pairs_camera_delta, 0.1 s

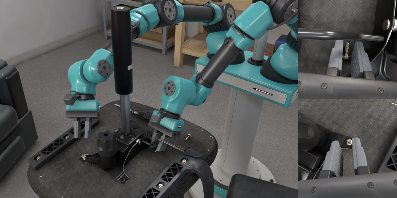R -202 108 917, 0 99 -14, -100 0 -1, 19. L 31 149 971, -32 93 15, -75 -35 56, 17. Camera 1450, 0 -85 -53

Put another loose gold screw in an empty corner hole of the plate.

R: position x=+0 y=+0 z=+0 | L: position x=+0 y=+0 z=+0 grip=-4
